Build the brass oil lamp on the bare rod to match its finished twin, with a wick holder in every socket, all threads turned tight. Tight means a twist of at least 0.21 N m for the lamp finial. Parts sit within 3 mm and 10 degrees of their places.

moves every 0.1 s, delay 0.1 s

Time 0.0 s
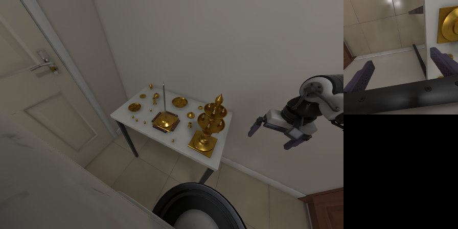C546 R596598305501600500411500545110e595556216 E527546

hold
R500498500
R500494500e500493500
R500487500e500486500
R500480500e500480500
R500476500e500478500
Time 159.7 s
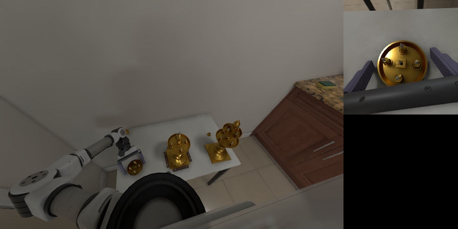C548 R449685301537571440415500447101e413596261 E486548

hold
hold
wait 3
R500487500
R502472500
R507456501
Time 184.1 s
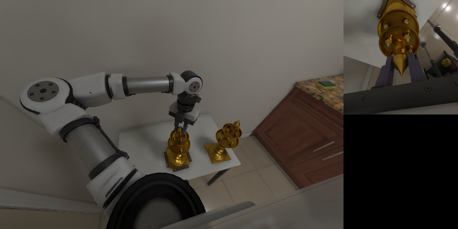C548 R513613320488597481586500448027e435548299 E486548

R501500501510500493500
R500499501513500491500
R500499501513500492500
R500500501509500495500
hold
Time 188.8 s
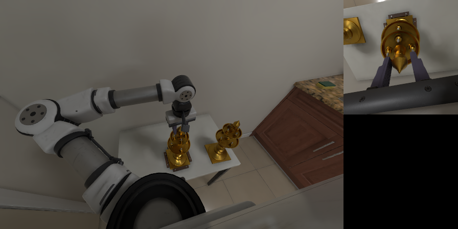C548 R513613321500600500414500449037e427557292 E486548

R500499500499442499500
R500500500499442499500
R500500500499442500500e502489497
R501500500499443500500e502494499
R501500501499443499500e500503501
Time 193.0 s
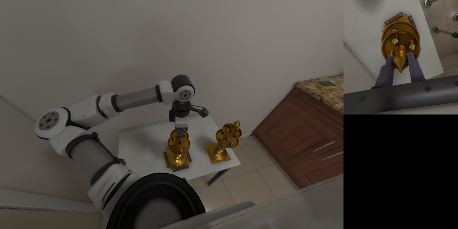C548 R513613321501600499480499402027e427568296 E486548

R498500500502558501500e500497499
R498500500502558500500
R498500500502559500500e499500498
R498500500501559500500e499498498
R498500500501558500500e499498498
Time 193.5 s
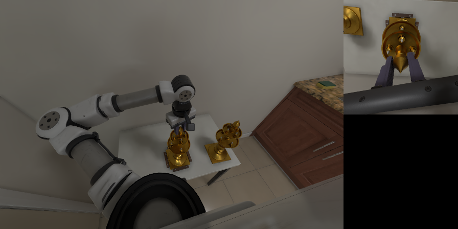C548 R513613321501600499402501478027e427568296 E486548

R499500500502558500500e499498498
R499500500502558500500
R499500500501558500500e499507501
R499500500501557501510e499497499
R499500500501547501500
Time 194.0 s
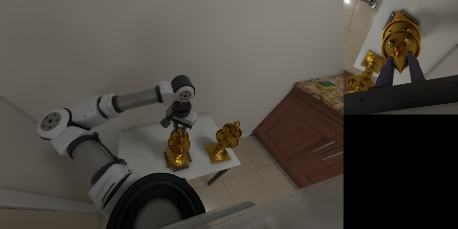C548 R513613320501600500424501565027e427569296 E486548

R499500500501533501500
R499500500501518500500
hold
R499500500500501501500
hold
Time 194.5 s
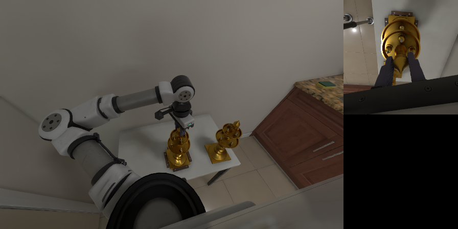C548 R513613321500600500448501585037e427571297 E486548

hold
hold
R500500500500478500500
R500500500500457500500
R500500500500447500500e498479493
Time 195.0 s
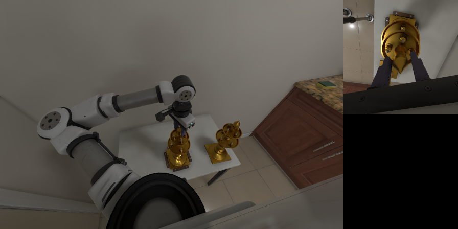C548 R513613321500600500425500566037e427567296 E486548

R500500500499447499500
R500499500499446499500
R500500500499446499500
R500500500499446500500e502475492
R500500500499446500500
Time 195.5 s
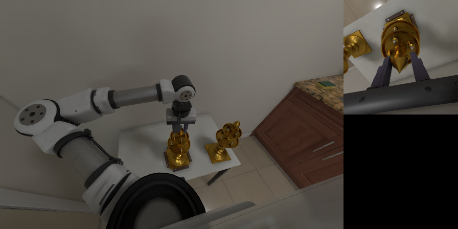C548 R513613321501600500403500477037e427556292 E486548

R500499500500446500500
R500500500500446499500e502482492
R500500500499446499500e501496498
R500500500499446499500
R500500500499446500500e500502501
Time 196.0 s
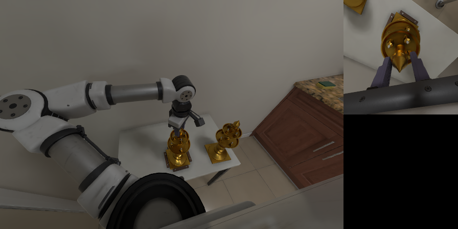C548 R513613321501600500464500407037e428549289 E486548

R500500500499446500500e500500500
R501500500499446500500e498507503
R500500500500446500500e500499500
R500500500500447500500e500500500
R500500500499446500500e500498499
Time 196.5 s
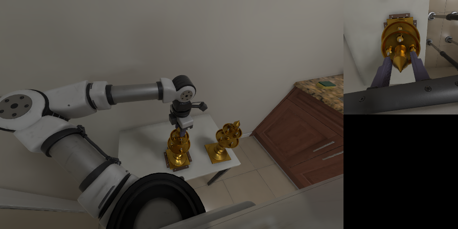C548 R513613321500600500564500423037e428549290 E486548

R500500500499446499500e500497498
R500500500500446500500e500499500
R500500500500446500500e500499500
R500500500499446500500e500504502
R500500500499446500500e500501501
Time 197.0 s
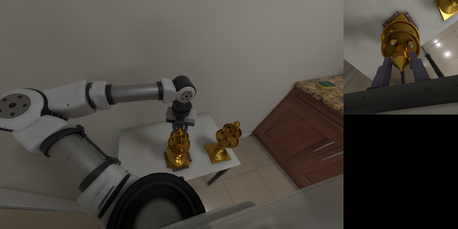C548 R513613321500600500600500510037e428549290 E486548

R500500500499446500500e498504501
R500500500499446500500
R500500500500446500500e499501500
R500500500500446500500e500499499
R500500500499448499463
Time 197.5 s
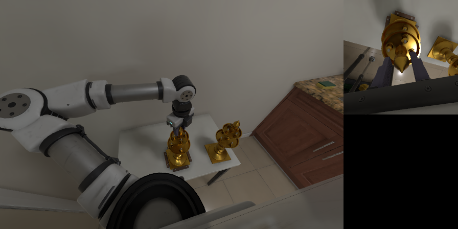C548 R513613320501600500549500587037e428549289 E486548

R500500500499457500500
R500500500500468500500
R500500500500482500500
hold
hold
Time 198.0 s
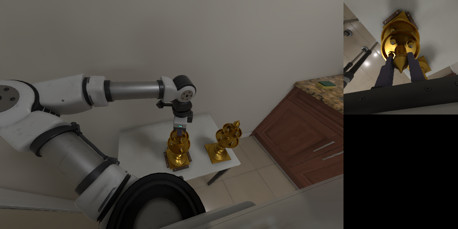C548 R513613321501600500511500599027e429542287 E486548

hold
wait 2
R499500500500523500500e496514505
R499500500500546500500
R499500500500558500500
R499500500501558500500
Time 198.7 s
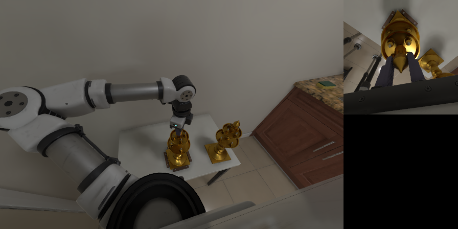C548 R513613321501600499567500574027e428549290 E486548

R499500500501559500500e496528509
R499500500502559500500
R499500500502558500500
R499500500501558500500
R499500500501558500500e499525507
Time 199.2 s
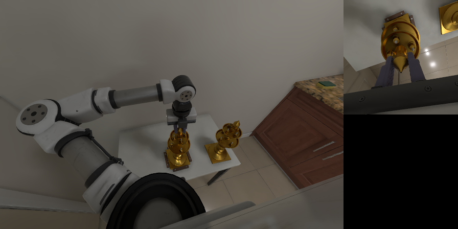C548 R513613321500600500600500491027e427561294 E486548

R499500500501558500500
R499500500501558500500
R499500500501559500500e500503500
R499500500501559500500
R499500500501558501500e499497499
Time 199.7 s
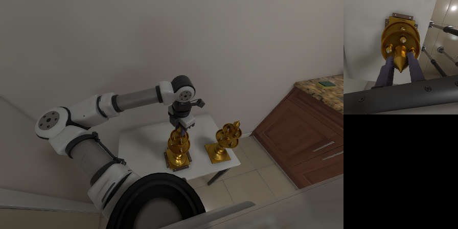C548 R513613321501600499542499409027e427569296 E486548

R498500500502558501500e500498499
R498500500502558501500
R499500500502558500500e499498498
R499500500502558500500
R499500500502558500500e499501499
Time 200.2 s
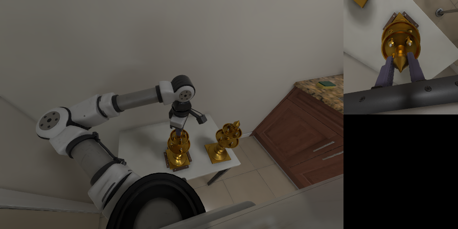C548 R513613321501600499444500417027e427569296 E486548

R499500500502558500500e499498498
R499500500502558500500
R499500500502558500500e499494497
R499499500501558500500
R499499500501558500500e498502499
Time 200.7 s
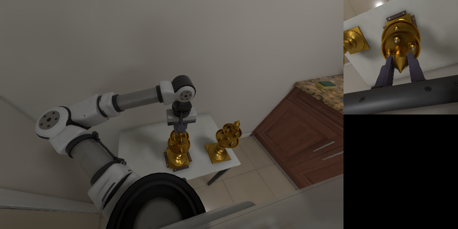C548 R513613321500600499401500517027e427568296 E486548

R499499500501558500500e498499498
R499499500501556500510
R499499500501546500500
R499499500501533500500e499508501
R499500499501518500500
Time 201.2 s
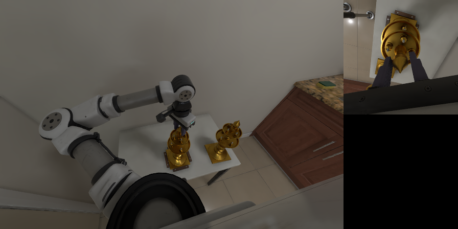C548 R513613321501600500441501581037e427571297 E486548

hold
hold
hold
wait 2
R500500500499477500500
R500500500499454500500
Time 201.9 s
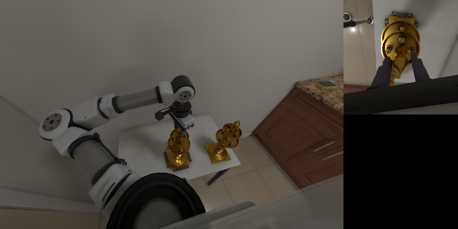C548 R513613320501600500443500582037e427570296 E486548

R500500500499443500500
R500500500500443500500
R500500501500442499500
R500500500499442499500
R500500500499442499500
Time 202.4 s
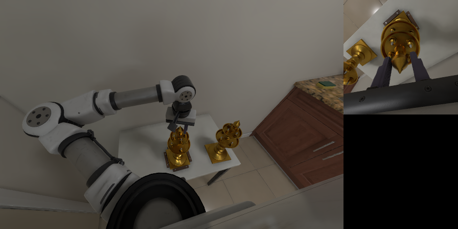C548 R513613321501600500400501496037e426559293 E486548

R501499500499442500500
R501499500499442500500
R500500500499442500500
R499500500499443499500e500490494
R500500500500443499500e500495497
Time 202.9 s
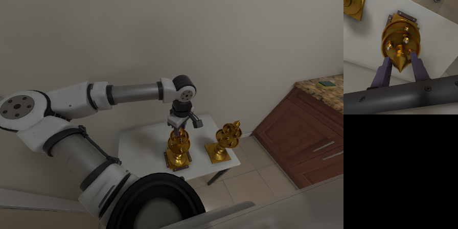C548 R513613321500600500462500407037e428549290 E486548

R500500500500442500500e499503501
R500500500499442500500e501498500
R500500500499442499500e499504500
R500500500499442500500e500498499
R500500500499442500500e499503501
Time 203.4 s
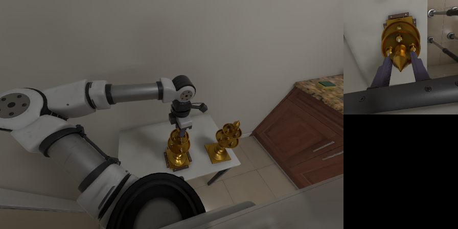C548 R513613321501600500552499415037e428549289 E486548

R500500500500443500500e502497500
R500500500500443500500e499503501
R500500500499442500500e500498499
R501500500499442499500e499504501
R500500500499442500500e500498499
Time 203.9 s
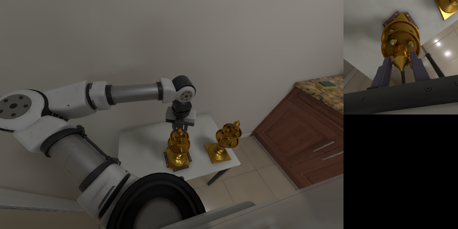C548 R513613321501600500599499511037e428549289 E486548

R500500500499442500500e500503502
R500500500499442500500e501497499
R500500500500442500500e499503501
R500500500500444500463e500498499
R500500500499454500500
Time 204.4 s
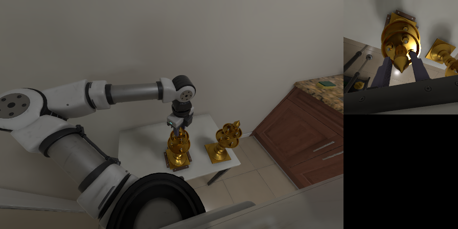C548 R513613321501600500550500587037e428549290 E486548

R500500500499467500500
R500500500500482500500
hold
hold
hold
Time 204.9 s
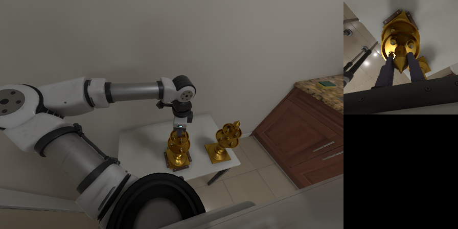C548 R513613321500600500511500599027e429545288 E486548

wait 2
R500500500500523500500
R500500500500547500500e495523508
R500500499501558500500
R500500499501558500500
R500500499501558500500e497527509
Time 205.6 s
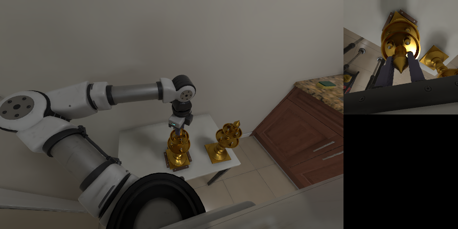C548 R513613321500600500567500574027e427554291 E486548

R499500499501558500500
R499500499501558500500
R499500499501558500500
R499500499501558500500
R499500499501558500500
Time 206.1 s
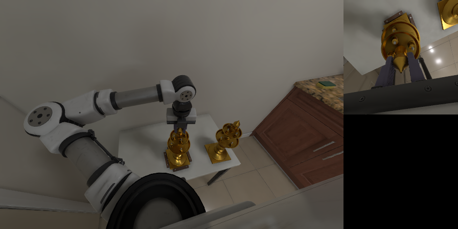C548 R513613321500600500598500479027e427566295 E486548

R499500499500558500500e499507501
R498500499500558500500
R498500499501558501500e498499498
R498500499501558501500e499496498
R498500499501558501500
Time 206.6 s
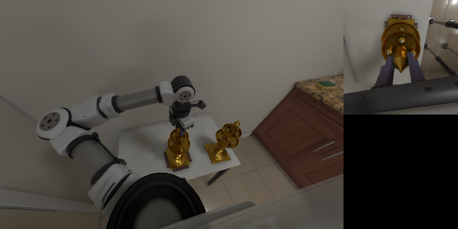C548 R514613321501600500522500402027e427568296 E486548

R498500500501558501500e500497499
R498500500501559501500e499497499
R498500500502558501500e500500500
R498500500502558501500e499498499
R498500500502558500500
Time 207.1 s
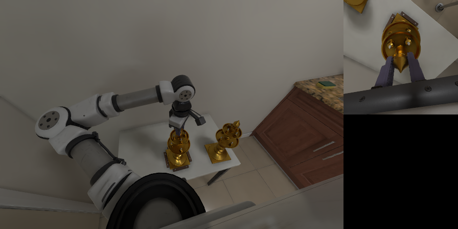C548 R514613320501600499427500432027e427569296 E486548

R498500500502558500500e499500498
R498500500502558500500e499497497
R498500500501558500500e499498498
R499500500501558500500e499498498
R499500500501558500500
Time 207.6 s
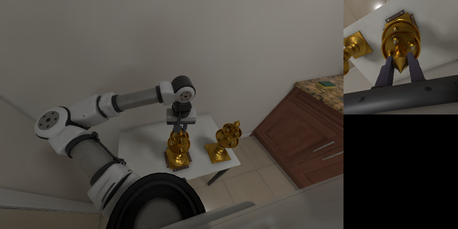C548 R513613320501600500404501528027e427568296 E486548

R499500500501556500510e500510502
R499500500501546500500
R499500500501534500500
R499500500501518501500
hold
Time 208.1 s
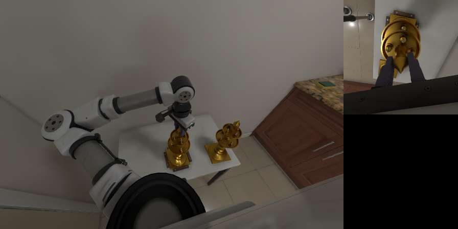C548 R513613320501600500445501584037e427573297 E486548

R500499500500501500500
hold
hold
hold
R500500500500477500500
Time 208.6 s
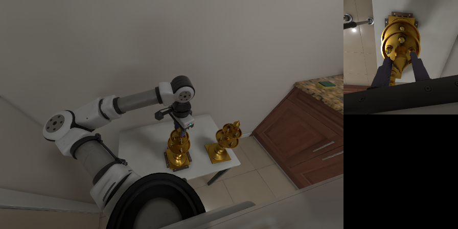C548 R513613320501600500447501585037e427573297 E486548

R500500500499454500500
R500500500499442500500
R500500500499442500500
R500500500499442500500
R500500500499442500500
